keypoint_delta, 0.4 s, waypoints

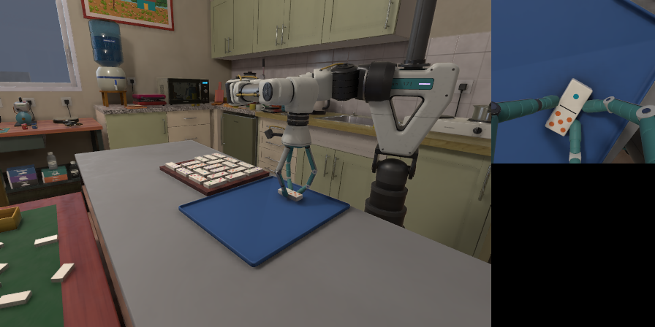R 146 307 696, 0 100 0, 78 0 62, 29, tips 0 -26 199, 14 12 197, -14 12 198. Base. Camera 330, 1 30 95, 100 -2 0

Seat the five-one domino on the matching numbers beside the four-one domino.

R484463511513499514490499488t500515497i493489498m507488496
